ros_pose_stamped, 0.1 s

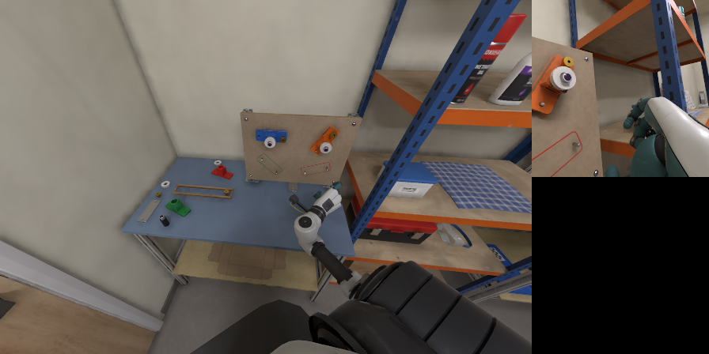R 385 -523 1014, 65 -66 -38, -32 -69 65, 34, tips 15 13 112, 15 81 111, 6 44 74, -10 40 66, -21 39 60. Base. Head -30 42. Camera 63 -46 1544, 64 -37 -67, -50 -87 0
pose: {position: {x: 0.3851, y: -0.5228, z: 1.0144}, orientation: {x: 0.831, y: -0.005, z: 0.394, w: 0.392}}
gripper: {position: 0.0345}
thumb: {thumb_x: 0.0155, thumb_y: 0.0126, thumb_z: 0.1121}
index: {index_x: 0.0155, index_y: 0.0806, index_z: 0.1114}
middle: {middle_x: 0.0061, middle_y: 0.0436, middle_z: 0.0742}
ring: {ring_x: -0.0097, ring_y: 0.0401, ring_z: 0.0660}
little: {little_x: -0.0214, little_y: 0.0392, little_z: 0.0597}
base: {forward: 0.0000, left: 0.0000, turn_left: 0.000}
head: {pan: -0.521, tilt: 0.732}

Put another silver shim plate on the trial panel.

pose: {position: {x: 0.3838, y: -0.5278, z: 0.9684}, orientation: {x: 0.857, y: -0.069, z: 0.384, w: 0.336}}
gripper: {position: 0.0352}
thumb: {thumb_x: 0.0154, thumb_y: 0.0124, thumb_z: 0.1105}
index: {index_x: 0.0155, index_y: 0.0814, index_z: 0.1114}
middle: {middle_x: 0.0061, middle_y: 0.0436, middle_z: 0.0737}
ring: {ring_x: -0.0097, ring_y: 0.0402, ring_z: 0.0663}
little: {little_x: -0.0213, little_y: 0.0392, little_z: 0.0600}
base: {forward: 0.0001, left: -0.0001, turn_left: 0.000}
